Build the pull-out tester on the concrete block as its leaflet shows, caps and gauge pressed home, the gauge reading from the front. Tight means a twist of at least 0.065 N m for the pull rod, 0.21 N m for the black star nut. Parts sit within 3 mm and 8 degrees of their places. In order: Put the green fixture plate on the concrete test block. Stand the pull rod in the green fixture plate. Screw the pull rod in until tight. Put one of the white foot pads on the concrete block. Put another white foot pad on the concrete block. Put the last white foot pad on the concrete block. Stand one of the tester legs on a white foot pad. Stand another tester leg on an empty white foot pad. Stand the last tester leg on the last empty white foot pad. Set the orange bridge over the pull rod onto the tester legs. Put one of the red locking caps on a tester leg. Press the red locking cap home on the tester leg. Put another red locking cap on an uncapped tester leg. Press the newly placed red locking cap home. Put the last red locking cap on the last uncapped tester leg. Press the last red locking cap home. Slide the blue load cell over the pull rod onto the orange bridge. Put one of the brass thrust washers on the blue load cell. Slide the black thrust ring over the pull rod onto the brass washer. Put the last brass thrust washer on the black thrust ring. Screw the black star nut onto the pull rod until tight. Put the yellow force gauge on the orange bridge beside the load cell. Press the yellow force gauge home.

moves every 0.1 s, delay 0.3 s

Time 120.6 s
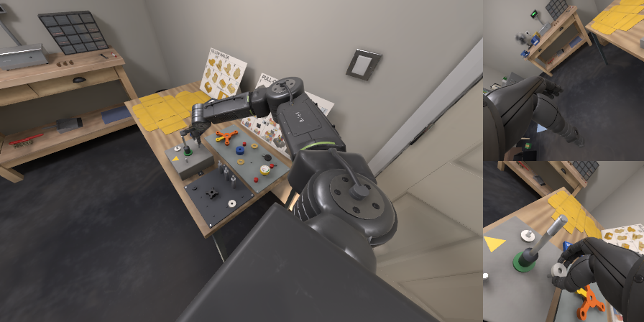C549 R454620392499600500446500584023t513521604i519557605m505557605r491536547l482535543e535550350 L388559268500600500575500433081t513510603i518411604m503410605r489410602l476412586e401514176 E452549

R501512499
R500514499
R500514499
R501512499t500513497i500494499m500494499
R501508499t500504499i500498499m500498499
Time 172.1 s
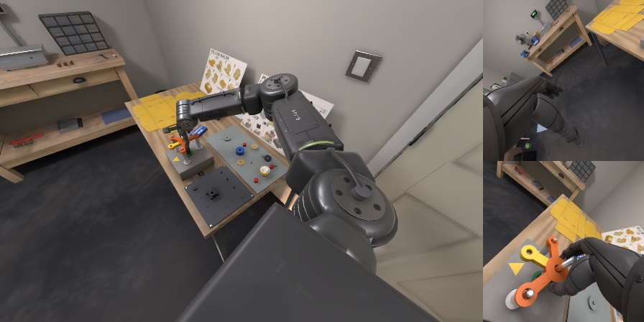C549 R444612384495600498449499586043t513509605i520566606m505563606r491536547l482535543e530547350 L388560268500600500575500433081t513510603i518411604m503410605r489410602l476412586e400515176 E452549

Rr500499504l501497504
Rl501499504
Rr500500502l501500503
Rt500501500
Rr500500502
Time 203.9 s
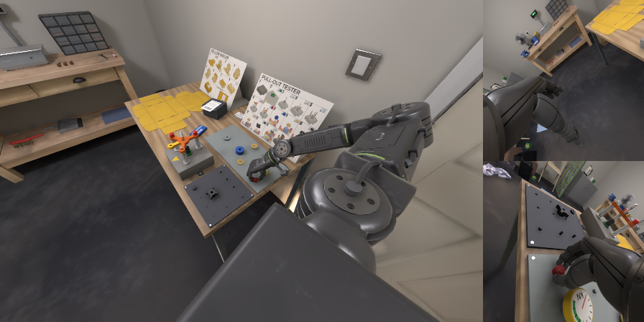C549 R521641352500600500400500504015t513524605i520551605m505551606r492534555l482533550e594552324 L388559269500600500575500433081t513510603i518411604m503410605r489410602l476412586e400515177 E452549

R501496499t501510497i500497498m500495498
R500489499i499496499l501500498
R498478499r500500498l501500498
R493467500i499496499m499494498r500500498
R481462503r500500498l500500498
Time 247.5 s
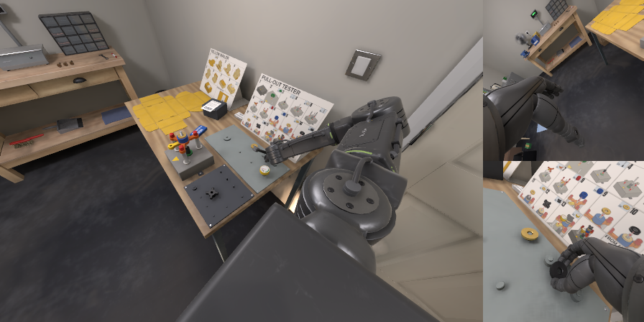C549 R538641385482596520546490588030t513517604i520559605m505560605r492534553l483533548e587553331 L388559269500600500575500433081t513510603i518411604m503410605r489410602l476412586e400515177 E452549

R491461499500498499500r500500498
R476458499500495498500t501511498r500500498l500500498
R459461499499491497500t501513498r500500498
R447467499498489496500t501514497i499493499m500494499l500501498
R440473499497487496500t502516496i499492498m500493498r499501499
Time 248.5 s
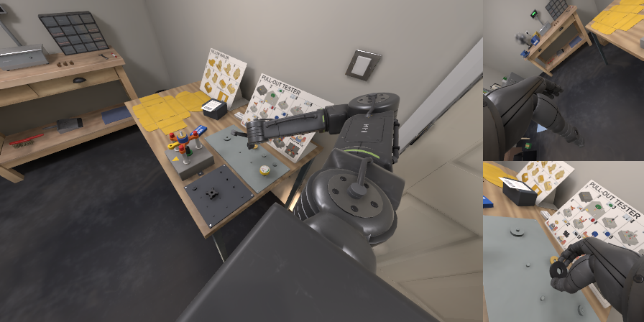C549 R511617384486598513528491596029t513518604i520559605m506560605r492535548l482534543e580551337 L388559269500600500575500433081t513510603i518411604m503410605r489410602l476412586e400515176 E452549

R437476498497487496500
R437476497497487496500t501513497i499493498m499494498r500501499
R437476497498487496500t501514497i499492499m499493498e447488515 Le500501501
R437477497498486496500t501515497e445478511
R437476498498486496500e441470507
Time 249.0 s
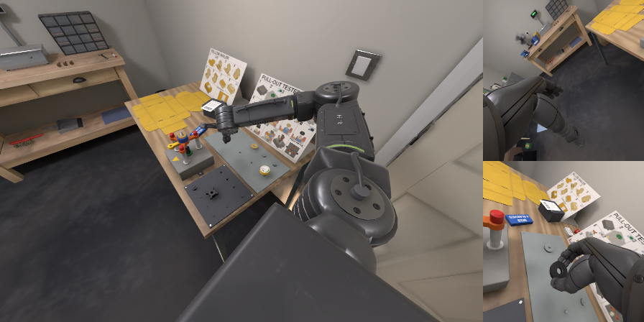C549 R484607384491599507508494599029t513518604i520559605m505559605r492535547l482535542e560549347 L388559269500600500575500433081t513510603i518411604m503410605r489410602l476412586e400515176 E452549

R437475498498487496500i499492498e441467502
R439475499498487496500
R442477498498488496500
R451484498498490497500
R465495498499493499500
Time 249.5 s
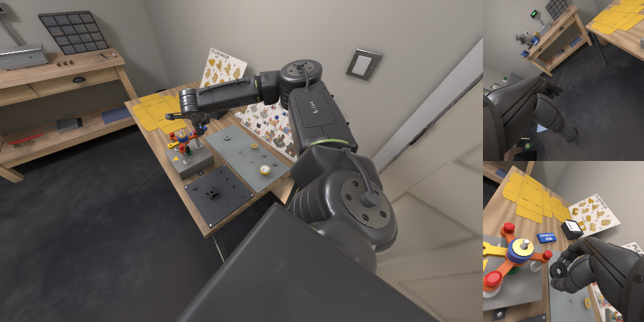C549 R457598383497600502488498599029t513517604i520559606m505559605r492536547l482535542e536538349 L388559268500600500575500433081t513510603i518411604m503410605r489410602l476412586e400515176 E452549

R481503499500496500500
R492504499500498500500
Rt500511498i499494499m500495499
hold
R501500499
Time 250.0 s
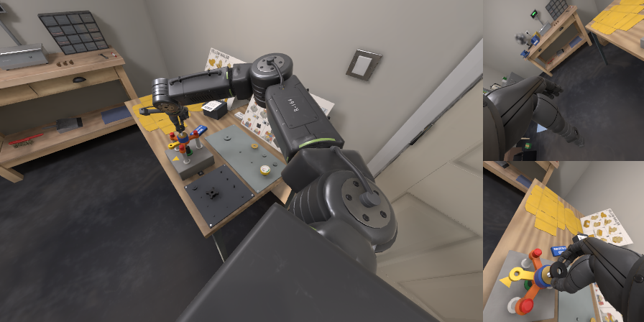C549 R443595383500600500478500598029t513517604i520559606m505559605r492536547l482535542e523537348 L388559268500600500575500433081t513510603i518411604m503410605r489410602l476412586e401515176 E452549

hold
hold
hold
R502500500
hold
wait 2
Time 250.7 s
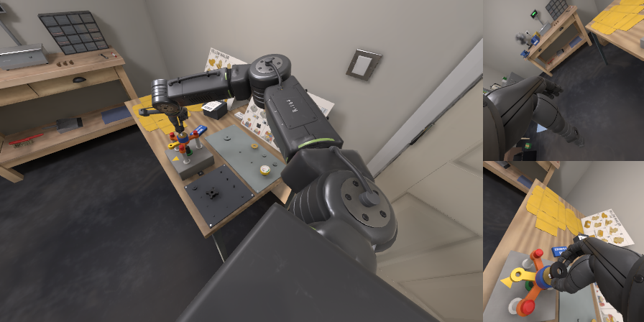C549 R443595383500600500478500597030t513517604i520559606m505560605r492536547l482535542e523537348 L388559268500600500575500433081t513510603i518411604m503410605r489410602l476412586e400515176 E452549

R502502499
R502506498501500501500
R502509498
R501511498
R501512499
R501511499t501508499i499495499m500496499
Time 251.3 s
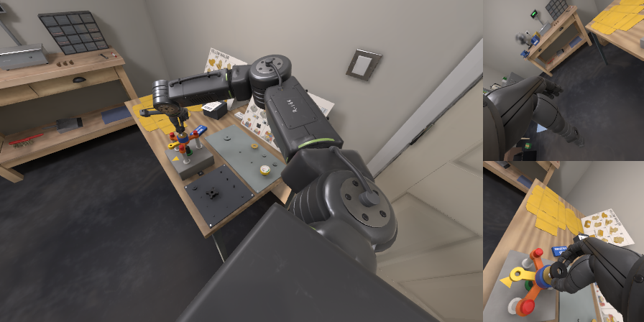C549 R443597383500600500478500597030t513517604i520559606m505560605r492536547l482535542e523538348 L388559268500600500575500433081t513510603i518411604m503410605r489410602l476412586e400515176 E452549

R501508500t500503500i500498500m500499500
Rt500499500i500501500m500501500
Rt500499500i500502500
Rt500499500i500502500m500502500
Rt500498500i500503500m500503500
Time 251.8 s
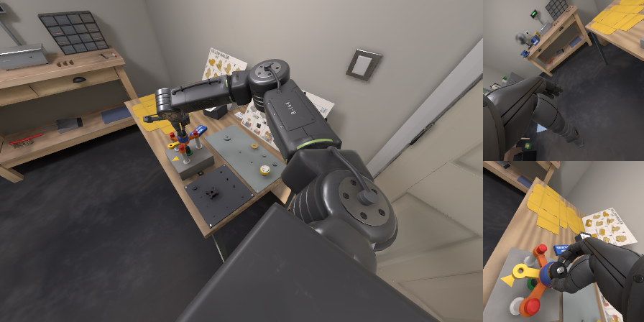C549 R443601383499600500478499597031t513516605i520560606m505560606r492536547l482535542e523540348 L388559268500600500575500433081t513510603i518411604m503410605r489410602l476412586e400515176 E452549

Rt500495500i500506500m500506500r500499501l500500501
Ri500507500m500506500l500499503
Ri500504500r500500504l500498505
Rr500499504l500499503
Rr500499506
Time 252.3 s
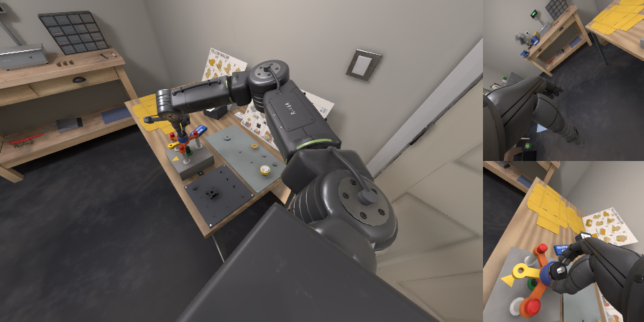C549 R443602383499600500478499597043t513512605i520567606m505566606r492535547l482535543e523540348 L388559268500600500575500433081t513510603i518411604m503410605r489410602l476412586e400515176 E452549

Rl500500501
Rr500500504
Rr500500502l500500501
Rl501500501
Rl501500501
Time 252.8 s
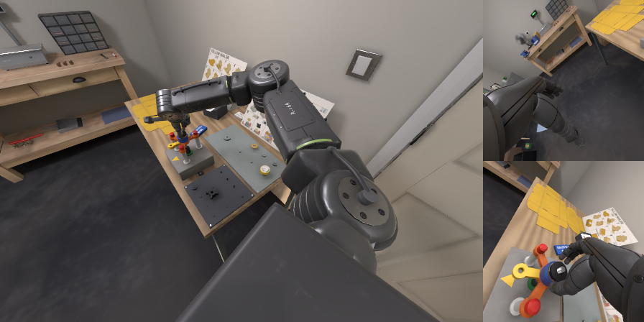C549 R443602383499600500478499597045t513510605i520568606m505568606r492534555l481533547e523540348 L388559268500600500575500433081t513510603i518411604m503410605r489410602l476412586e400515176 E452549

Rl500500501
R501493499l500500501e498495499
R501482499l500500501e499491499
R510480501t500498500i500502500m501502500e510489500
R526488506l500500501
R544502511
R555514515
R561521517
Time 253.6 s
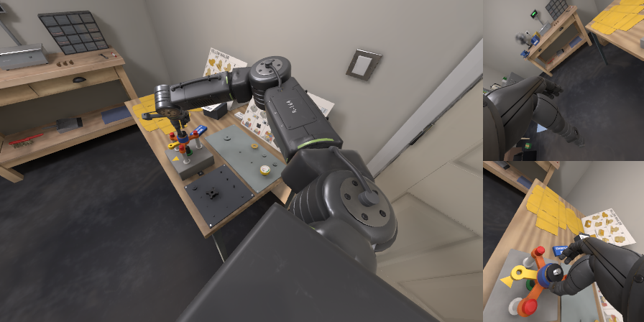C549 R445597383499600501478499597047t513509605i520569606m505569606r492534555l482533549e526537349 L388559268500600500575500433081t513510603i518411604m503410605r489410602l476412586e401515176 E452549

R562525517
R562526517e549512496
R562526516e547510493
R562526516
R562526516
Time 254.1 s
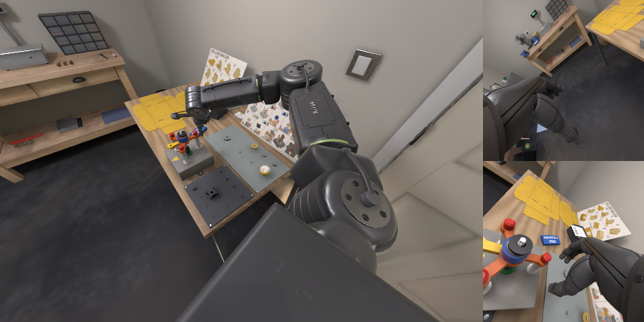C549 R467604390499600501478499597049t512509605i520570606m506570606r492534555l482533550e548542349 L388559268500600500575500433081t513510603i518411604m503410605r489410602l476412586e400515176 E452549

R562526516
R562526517
R562525517
R562526517500500499500
R558527515
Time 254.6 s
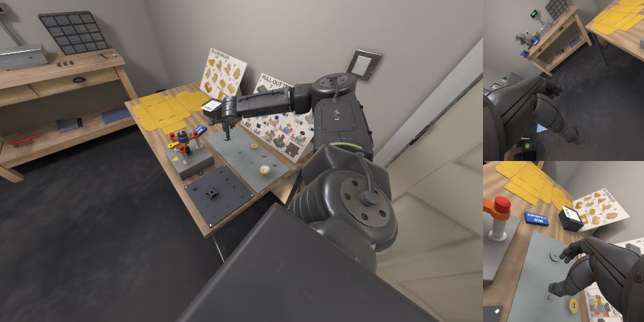C549 R494615397499600500478500597049t512509605i520570606m506570606r492534555l482533550e567547344 L388559268500600500575500433081t513510603i518411604m503410605r489410602l476412586e400515176 E452549

R552529513
R540529510
R525527506
R512521502
hold
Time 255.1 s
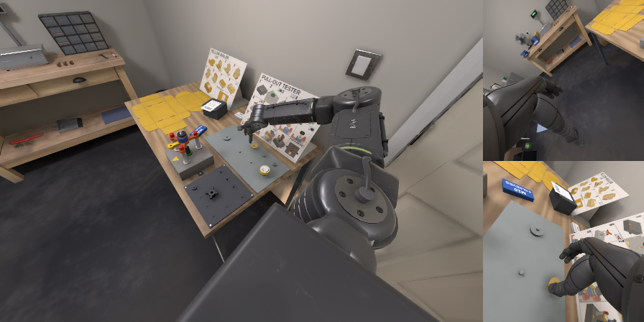C549 R518627404500600500477500597049t512509605i520570606m506570606r492534555l482533550e577551339 L388559269500600500575500433081t513510603i518411604m503410605r489410602l476412586e400515176 E452549

R501504499
hold
hold
hold
hold
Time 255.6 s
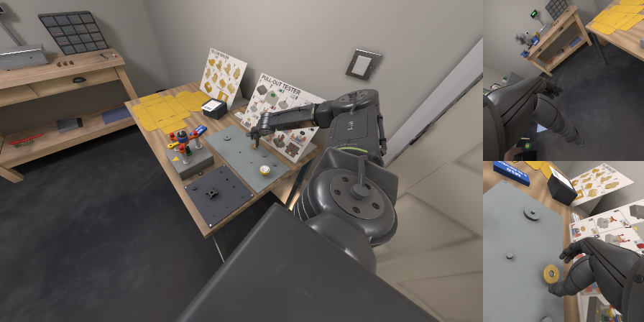C549 R522634406500600500478500597049t512509605i520570606m506570606r492534555l482533550e576552339 L388559269500600500575500433081t513510603i518411604m503410605r489410602l476412586e400515176 E452549

hold
R499499499
R499498498
hold
hold
R500499499
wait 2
R500507498
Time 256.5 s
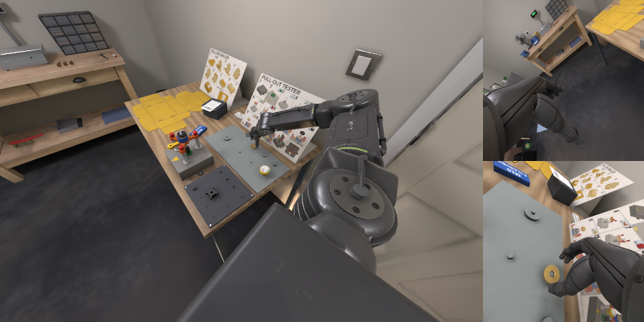C549 R522634406500600500478500597049t512509605i520570606m506570606r492534555l482533550e576552339 L388559269500600500575500433081t513510603i518411604m503410605r489410602l476412586e400515176 E452549

R499514498t500502500i500498500m500497500
R499517498t500505500i500496500m500494500
R499515498500499500500
Rt500504500i500495500m500494500
Rt500504500i500494500m500494500
R500500499t500504500i500494500m500494500
Rt500505500i500493500m500494500
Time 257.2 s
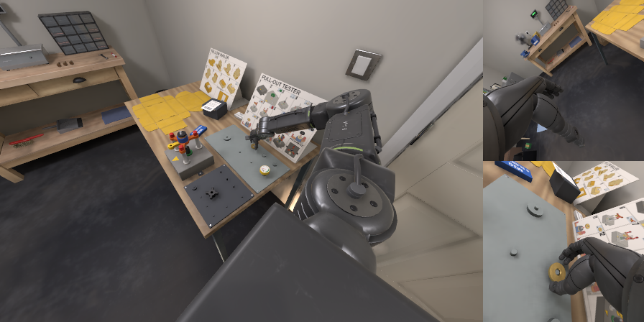C549 R522640405500600500477500597040t513513605i520566606m506564606r492534555l482533550e573553341 L388559269500600500575500433081t513510603i518411604m503410605r489410602l476412586e400515176 E452549

Rt500500499i500493499m500499499
Rt500501499i500497499m500498499
Rt500508499i499496499m499495498r500500499
Rt501514498i499494499m499493498r500500497l501500498
hold
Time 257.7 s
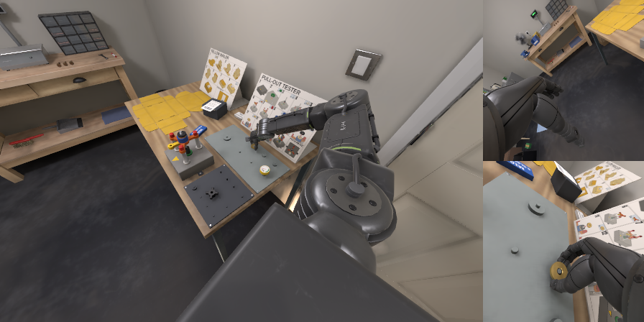C549 R522640405500600500477500597032t513514605i520558606m506560606r492534555l482533550e573553341 L388559269500600500575500433081t513510603i518411604m503410605r489410602l476412586e400515176 E452549

hold
R500492499i499494498r500500498l500500498
R500484499m500493498r500500498
R500472498
R499462498t501513498r500500498l500500498
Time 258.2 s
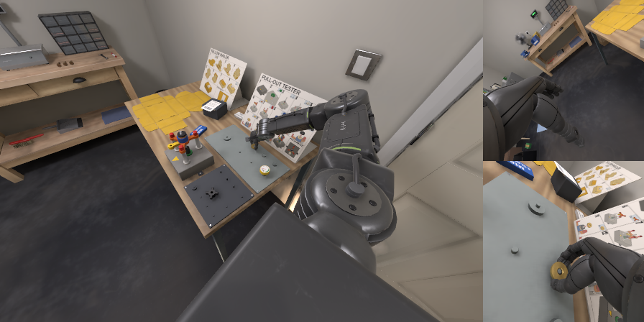C549 R522640405500600500477500597030t513516604i520558606m505559605r492534553l483533548e573553341 L388559269500600500575500433081t513510603i518411604m503410605r489410602l476412586e400515176 E452549

R490453495i499494499r500500498
R478450492t501514497i499493499r500500498l500501498
R462456488t501516497m500492498r500501498l500501498
R450465485t501517496i499492498
R442472482l500501499
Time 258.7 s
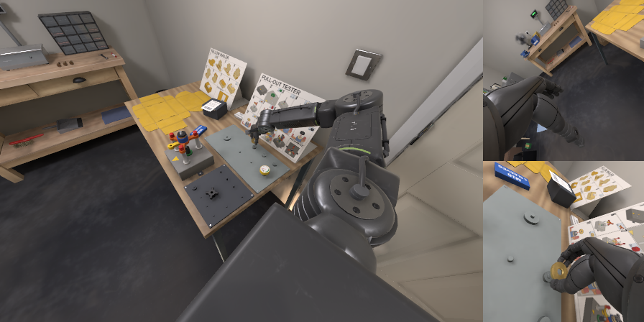C549 R520627405500600500477500597030t513516605i520558605m505558605r492534550l482533545e579551338 L388559269500600500575500433081t513510603i518411604m503410605r489410602l476412586e400515176 E452549

R439476481r499501499l500501499e465490518
R439476481t501516497m500491497e460489518
R439476481e457488517
R439476481e456489515
R440476481e453487513
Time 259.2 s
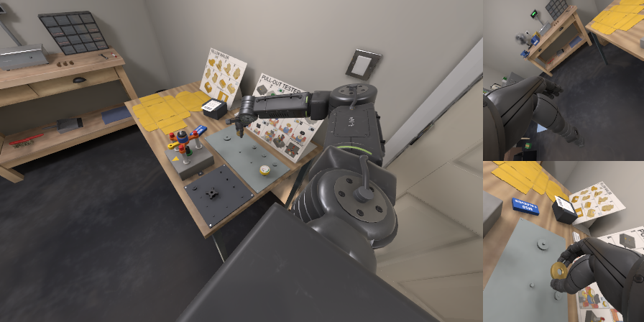C549 R498614398500600500477500597030t513516604i520558606m505559606r492535547l482535543e568548344 L388560269500600500575500433081t513510603i518411604m503410605r489410602l476412586e400515176 E452549

R440476481
R440475481
R439476481
R440476482
R442477482500500501500e445489499
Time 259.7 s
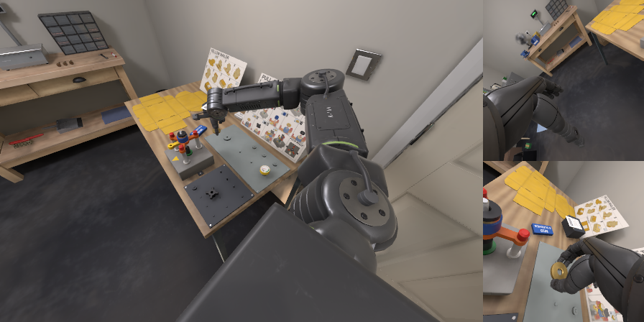C549 R472603391500600500477500597030t512516605i520558605m505558606r491535547l482535543e548542349 L388559269500600500575500433081t513510603i518411604m503410605r489410602l476412586e400515176 E452549

R447479483e449489496
R460489486
R474499490
R487504495
hold
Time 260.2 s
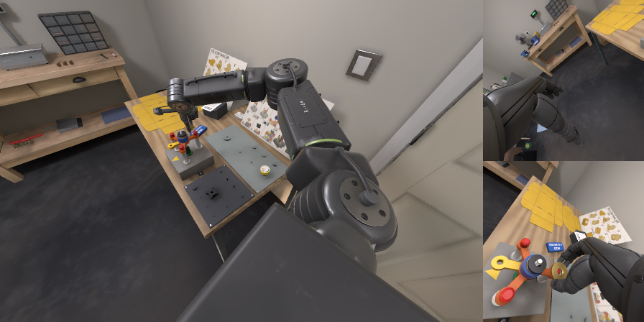C549 R448594384500600500477500597030t512516605i520558605m505558606r491535547l482535543e527538349 L388559268500600500575500433081t513510603i518411604m503410605r489410602l476412586e400515176 E452549

hold
hold
hold
hold
hold
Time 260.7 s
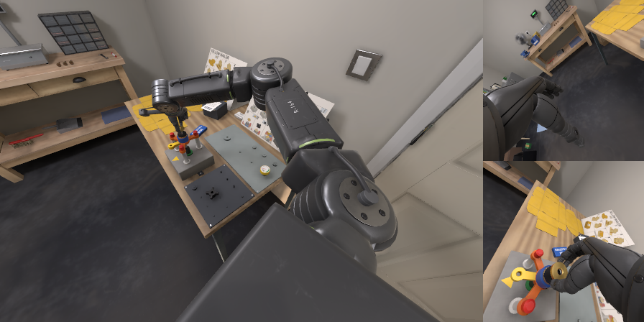C549 R443595382499600500477500597030t512516605i520558605m505558606r491535547l482535543e524539348 L388559268500600500575500433081t513510603i518411604m503410605r489410602l476412586e400515176 E452549

R502500500
R503500500
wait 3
R499503499500500498500
R498506500501500496500
R498508500
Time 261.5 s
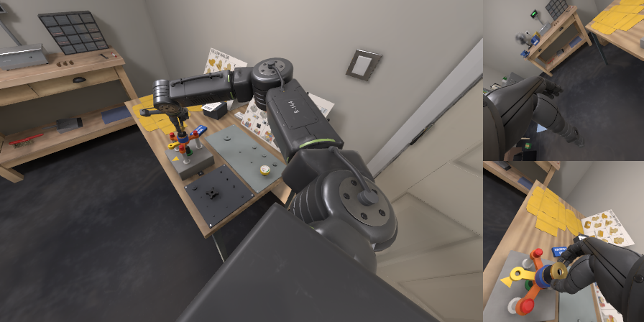C549 R443595383499600500477500597030t512516605i520558605m505558606r491535547l482535543e524539348 L388559268500600500575500433081t513510603i518411604m503410605r489410602l476412586e400515176 E452549

R500509500
R501509499500500499500
R501509499t500513498i499494499m500494498r500501500
R501506499t500504499i500498499m500498499r500501500
Rt500499500i500501500m500501500r500499500
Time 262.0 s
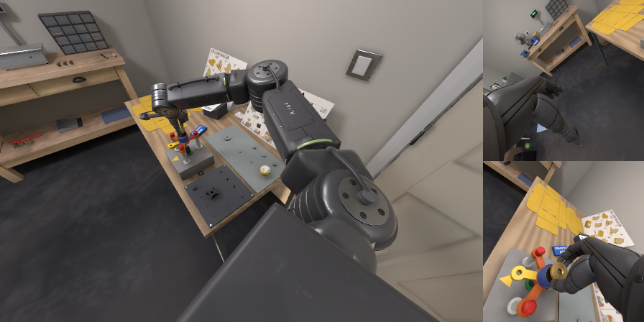C549 R443599383503600501477500597030t512516605i520558605m505558606r491535547l482535543e522540348 L388559268500600500575500433081t513510603i518411604m503410605r489410602l476412586e400515176 E452549

Rt500499500i500501500m500501500r500499500
Rt500499500i500502500m500502500
Rt500498500i500503500m500502500
Rt500495500i500507500m500507500r500500501l500500501
Ri500508500m500508500r500498502
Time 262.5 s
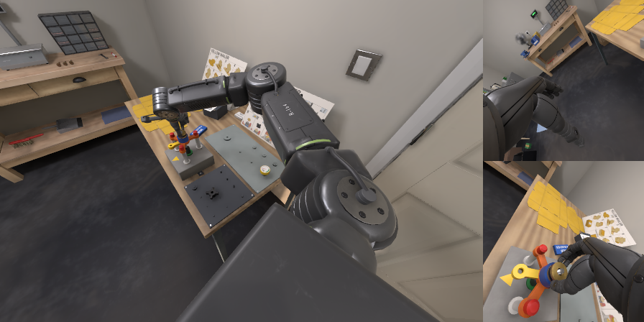C549 R443601383503600500477500597034t512514605i520559606m505560606r491535547l482535543e521541348 L388559268500600500575500433081t513510603i518411604m503410605r489410602l476412586e400515176 E452549

Rt501498500r500499505l501498504
Rm500502499l501497504
Rt500501500r500500503l500499504
Rt500501500r500500502l500500503
Rr500500502
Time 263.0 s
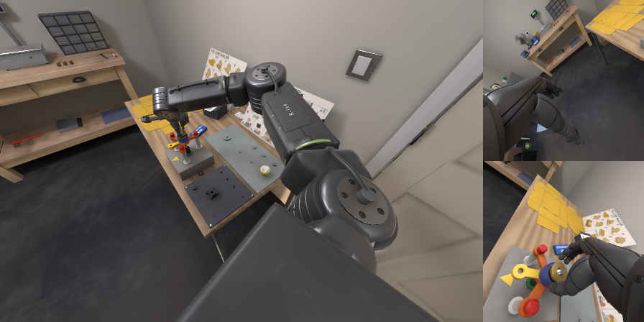C549 R443601383503600500477500597046t513510605i520568605m505568606r492534552l482533546e521541348 L388559268500600500575500433081t513510603i518411604m503410605r489410602l476412586e400515176 E452549

hold
Rr500500502l500500501
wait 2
R501488499
R502477497e502485498
R509474487500496501500t500505500i500497500m500498500e511480500
R518481474500492501500t500502500i500498500m500499500e524476500
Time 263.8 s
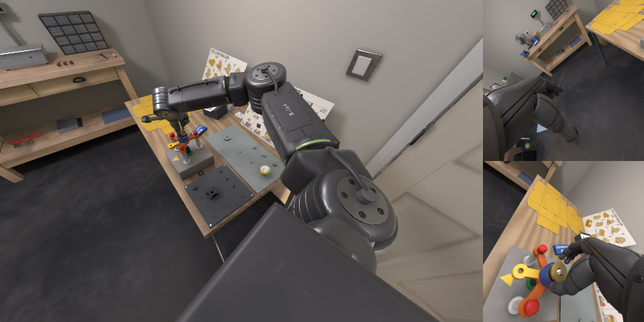C549 R443600383504600500477500597045t513510605i520568605m505568605r492534555l482533550e521541348 L388559268500600500575500433081t513510603i518411604m503410605r489410602l476412586e400515176 E452549

R528499460500488501500t500506500i500497500m500497500e534485502
R534515452499486500500t500499500i500501500m500500501
R537525447499484500500i500501500m500500501
R537529446499483501500i500501500m500501500
R537529445499483501500
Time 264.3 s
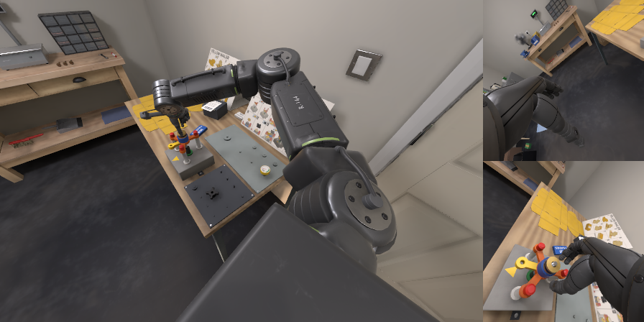C549 R449594374502600501468499595039t513515605i520566605m505566605r492534555l482533550e532533349 L388559268500600500575500433081t513510603i518411604m503410605r489410602l476412586e400515176 E452549

R538530445499484501500
R538530445499484500500
R537531446498484500500
R531534454498486500500
R524538464499489501500
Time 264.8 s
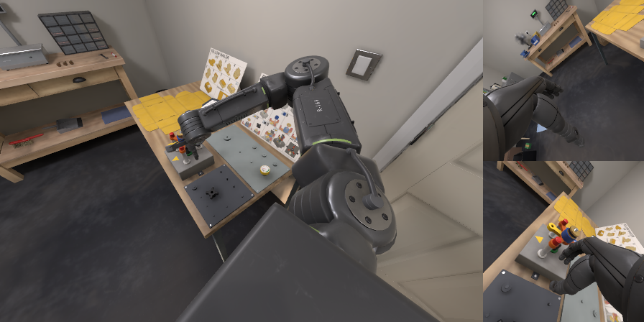C549 R464606352501600502447499585042t513512605i520567605m505567605r492534555l482533550e548540349 L388559268500600500575500433081t513510603i518411604m503410605r489410602l476412586e400515176 E452549

R515541477499493501500e501517501
R509543487e494519501 Le500499501
R504539495e490519501
R502532498
R501520499
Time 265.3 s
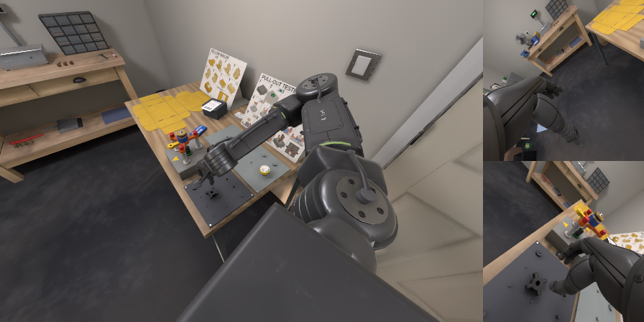C549 R474622336500600501433499575042t513512605i520567605m505567605r492534555l482533550e553549349 L388559269500600500575500433081t513510603i518411604m503410605r489410602l476412586e400515177 E452549

hold
hold
hold
hold
R500509499
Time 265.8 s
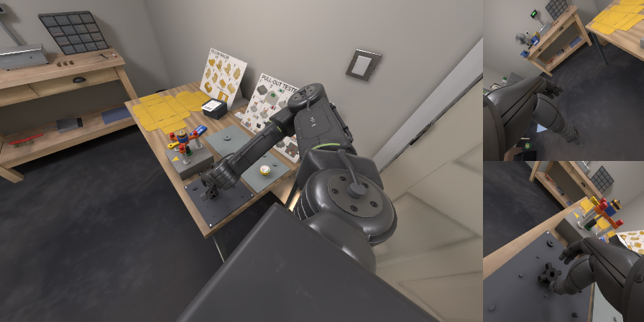C549 R475633335500600500433500574042t513512605i520567605m505567605r492534555l482533550e551553349 L388559269500600500575500433081t513510603i518411604m503410605r489410602l476412586e400514176 E452549

R501518500t500503500i500497500m500497500e497514499
R501522500t500505500i500495500m500495500e496516499
R501519500t500505500i500495500m500495500e496514499
Rt500505500i500494500m500495500
R501505499t500505500i500494500m500495500
Rt500504500i500494500m500495500
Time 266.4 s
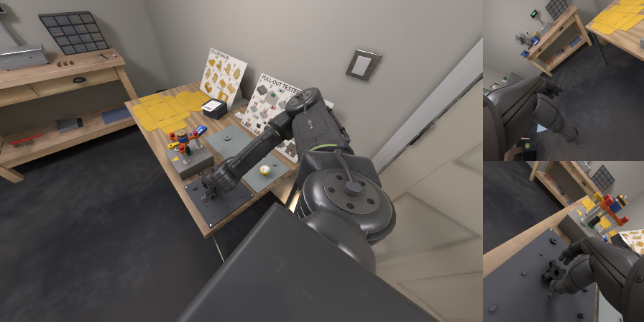C549 R475638335500600500433500574035t513515605i520563606m505563605r492534555l482533550e550558349 L388559269500600500575500433081t513510603i518411604m503410605r489410602l476412586e400515176 E452549

Rt500501500i500499500m500499500
Rt501508498i499497499m500497499r500500499
Rt501515496i499494498m500495498r500500497l501500498
Rt502519495i499491498m499492497
Rt501517495
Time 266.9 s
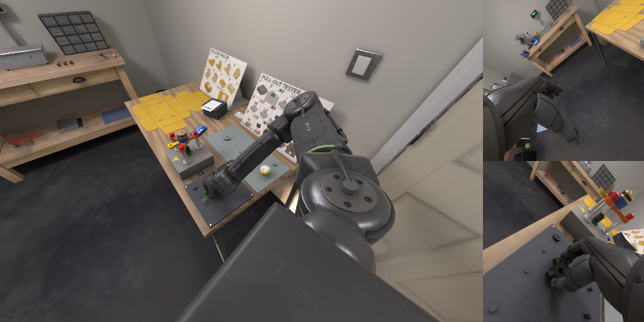C549 R475640335500600500433500574028t513518605i520558606m505559606r492534555l482533550e550558349 L388559269500600500575500433081t513510603i518411604m503410605r489410602l476412586e400514177 E452549

Rt501518495i499490498m499491497r500500498l501500498
Rt500512497i500493498m500493498r500500498
R500496499r500500498l500500498
R500489499r500500498l500500498
R500476500m499494498r500500498
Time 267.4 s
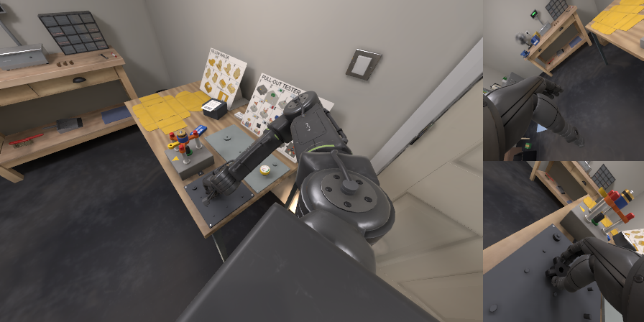C549 R475640335500600500433500574025t513521604i519557606m505558605r492534552l483533547e550558349 L388559269500600500575500433081t513510603i518411604m503410605r489410602l476412586e400514177 E452549

R499463502
R494455509500497499500t501513497r500501498l500501498
R486452521500491499500
R478454532500486500500t501515497m499493498e507474499 Le500499501
R472456541500484500500t502517496i499492498m499492497r500501499l500501499
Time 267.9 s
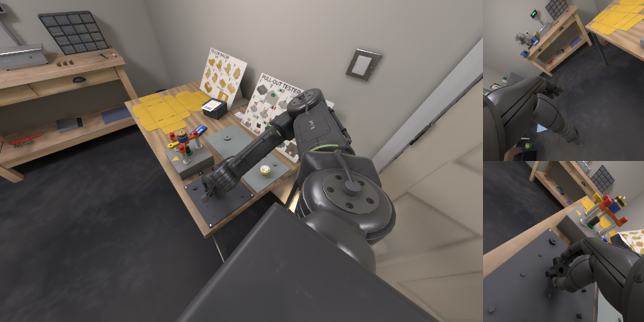C549 R475632336500600500433500574025t512520604i520557605m505558605r492533549l482533545e553554348 L388559269500600500575500433081t513510603i518411604m503410605r489410602l476412586e400514176 E452549

R469458545500483500500t502518495m500491497
R468459546500483500500t502518495i499491498
R468459546500482501500r499501500
R469459545501482501500
R469459545501482501500
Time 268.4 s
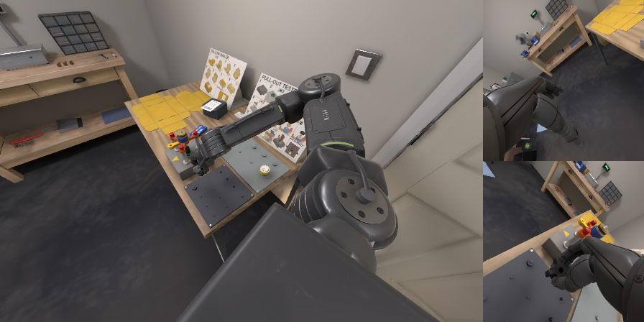C549 R464613351501600500419501559025t513520604i519557605m506558605r492535547l482535543e554544348 L388559269500600500575500433081t513510603i518411604m503410605r489410602l476412586e400514176 E452549

R469460545501482501500e470484502
R469462545500482501500
R469466544501482501500
R475479535501485501500
R484498522
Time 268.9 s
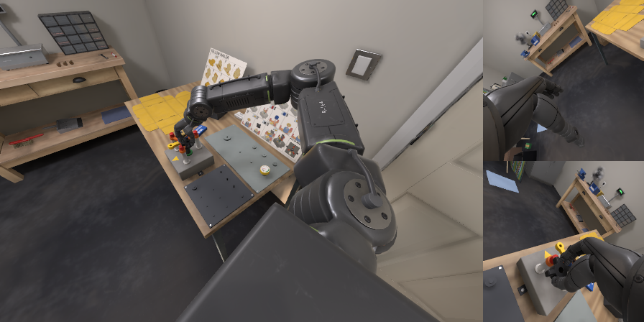C549 R451597371501600500407501536024t513520604i519557605m506558605r491536547l482535543e543537349 L388559269500600500575500433081t513510603i518411604m503410605r489410602l476412586e400514176 E452549

R493509510
R499509503
Rt501515496i500493498m499493498
Rt501512497i500494499m499494498r500501499
hold
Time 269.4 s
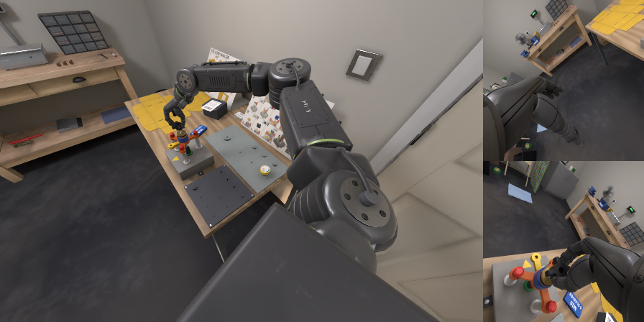C549 R443592382500600500402500521024t513520604i519557605m506558605r491536547l482535543e534540349 L388559268500600500575500433081t513510603i518411604m503410605r489410602l476412586e401514176 E452549

hold
Ri500494498m499494498
R501500499
R501502500499500501500
R501505501
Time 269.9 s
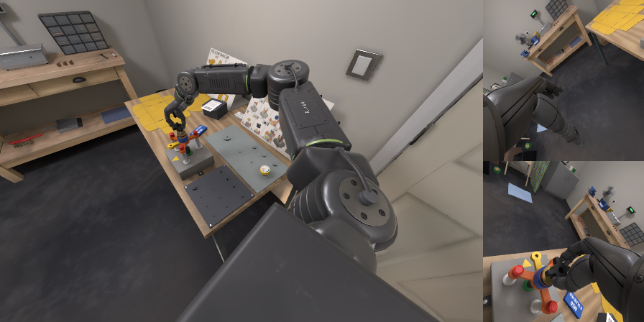C549 R442593383500600500402500521025t513520604i520557606m506558605r491536547l482535543e533540350 L388559268500600500575500433081t513510603i518411604m503410605r489410602l476412586e400514176 E452549

R501507501499500501500
R500506500
R500504499
Rt500514497m499494498
Rt501516496m499493498
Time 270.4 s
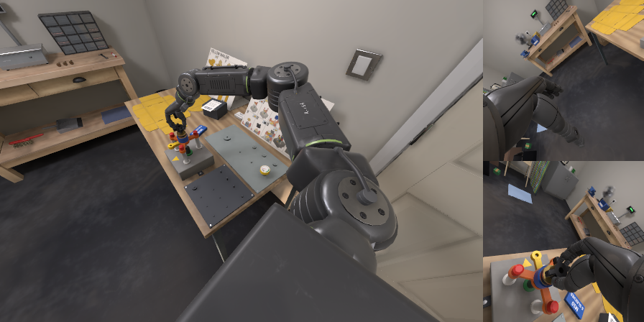C549 R443595383499600499402499521025t513520604i520556605m506558605r491536547l482535543e533541350 L388559268500600500575500433081t513510603i518411604m503410605r489410602l476412586e400514176 E452549

Rt501518495i499493498
Rt501519494m499492497
Rt501519495
R501500499500508500500t501518495
R501500499500522500500
R501501500500534500500e500480497
